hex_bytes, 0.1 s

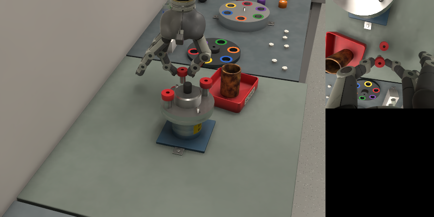R 38 630 999, 0 100 0, -99 0 17, 23, tips 0 -24 175, 30 109 168, 0 22 177, -30 108 170. Camera 711, -1 61 79, 100 2 0

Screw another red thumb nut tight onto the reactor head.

8C37DB73980880071AF1D8008008008007DF8148008008008007DE815
